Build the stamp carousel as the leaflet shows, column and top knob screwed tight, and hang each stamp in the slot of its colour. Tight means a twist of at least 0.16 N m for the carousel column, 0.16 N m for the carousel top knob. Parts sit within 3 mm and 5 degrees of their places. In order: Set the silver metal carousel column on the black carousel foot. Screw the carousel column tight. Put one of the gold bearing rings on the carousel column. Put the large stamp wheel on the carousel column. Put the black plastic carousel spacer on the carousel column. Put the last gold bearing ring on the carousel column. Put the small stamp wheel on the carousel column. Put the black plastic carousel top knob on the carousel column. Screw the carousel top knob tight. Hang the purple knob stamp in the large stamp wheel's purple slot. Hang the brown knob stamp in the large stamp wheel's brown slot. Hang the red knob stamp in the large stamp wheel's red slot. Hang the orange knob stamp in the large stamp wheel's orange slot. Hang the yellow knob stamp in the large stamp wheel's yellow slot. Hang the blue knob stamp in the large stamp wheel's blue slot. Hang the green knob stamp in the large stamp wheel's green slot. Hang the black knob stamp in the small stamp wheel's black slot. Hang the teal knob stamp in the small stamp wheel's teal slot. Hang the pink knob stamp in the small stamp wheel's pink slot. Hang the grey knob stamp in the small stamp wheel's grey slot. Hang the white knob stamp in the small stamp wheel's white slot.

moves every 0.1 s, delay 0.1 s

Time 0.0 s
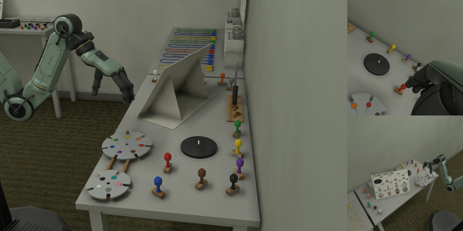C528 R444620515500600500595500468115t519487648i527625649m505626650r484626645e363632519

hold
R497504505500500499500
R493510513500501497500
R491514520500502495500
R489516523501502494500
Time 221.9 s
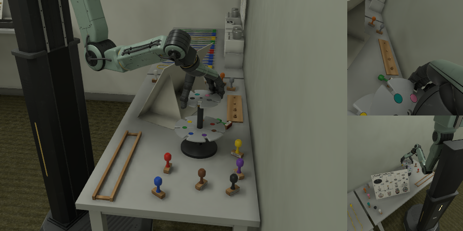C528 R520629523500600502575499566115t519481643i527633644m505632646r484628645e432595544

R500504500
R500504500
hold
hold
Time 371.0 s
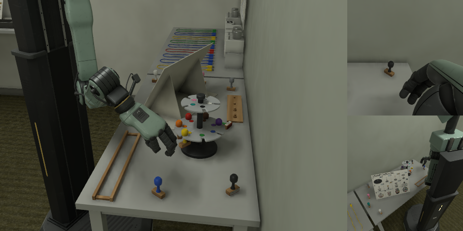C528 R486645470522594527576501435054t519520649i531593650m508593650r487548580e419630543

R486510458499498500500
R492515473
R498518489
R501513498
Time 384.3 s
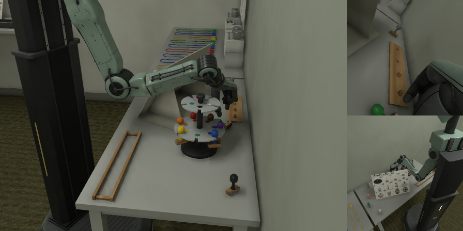C528 R548660564512599496558496582028t519523649i519589650m508552590r487549580e445626552

R498505506
R499501502
R500500500
hold
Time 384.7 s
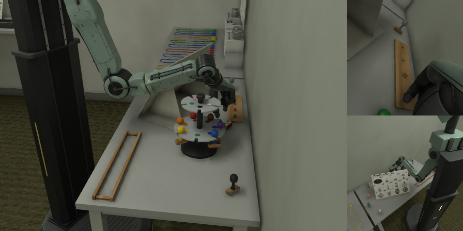C528 R547663567511599492559500581028t519523649i519589650m508552590r487549580e444627554

R499502500
R497511502
R495520503
R496522503
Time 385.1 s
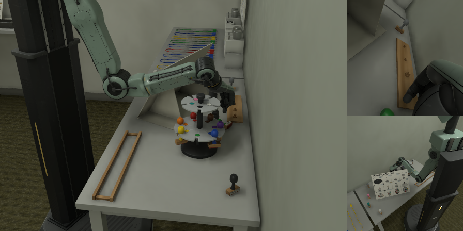C528 R546667568511599492559500581028t519523649i519589650m508552590r487549580e443627554

R497519502
R498514501
R499510500
R500506500
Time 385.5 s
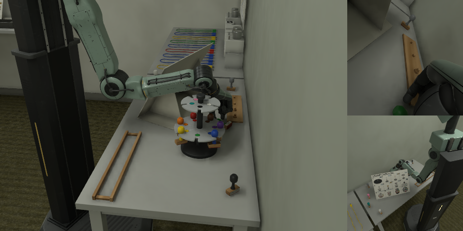C528 R545674568511599492558500581028t519523649i519589650m508552590r487549580e440628555

R500503500
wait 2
Rt500504500i500496500
Rt500507500i501492500
Rt500511500i501490500
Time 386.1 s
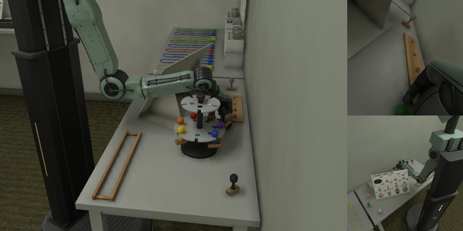C528 R545676568511599492558500581025t519525649i519587650m508552590r487549580e440628555

Rt500512500i501489500
Rt500512500i501489500
Rt500502499i500497499
Rt501504498i501494498m500500498r500500498
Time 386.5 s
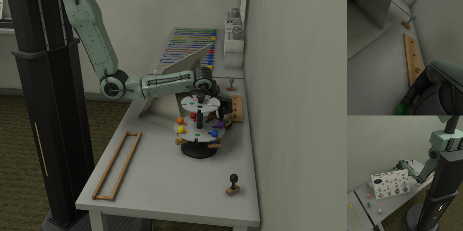C528 R545675568512599492558499581009t519536649i520577651m508552590r487549580e440628555

Rt501509497i502490497m500499496r500500496
R500499500t501507498i501493498
R500496499t500503499i500496499m500500496r500500496
R501492499i500497499m500500496r500500497
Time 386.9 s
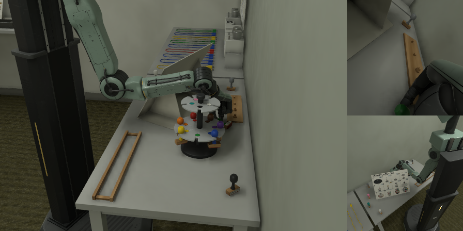C528 R545675568511599492558500581008t519536648i521575650m508552586r487549576e440628555

R502487499t501504499m500500496r500500497
R502483499m500500496r500501497
R502480498
R503478498
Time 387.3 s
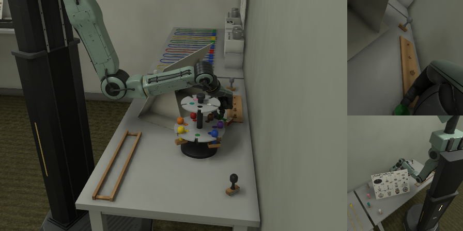C528 R545669568512599492558500581009t520535648i521575650m508552581r487549572e441628554

R502477498
R502482499
R501492499500500501500
hold
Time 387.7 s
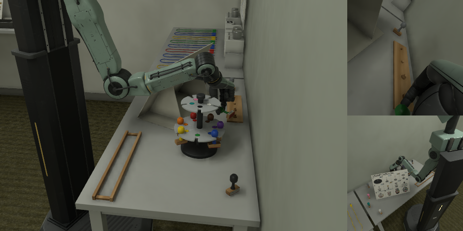C528 R546661567512599492559500581009t520535648i521576650m508552581r487550572e444627554

R500500500
hold
R501494495502504502500
R504484486504511505500
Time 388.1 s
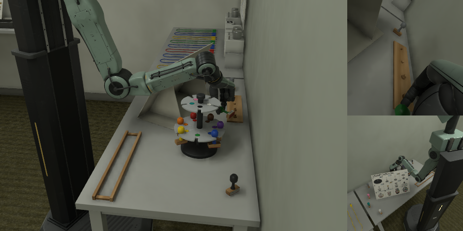C528 R546660567510599493559500581009t520535648i521576650m508552581r487550572e444627554

R507473477507518509500
R509464469510524511500
R510460463513527512500
R509458460515529511500
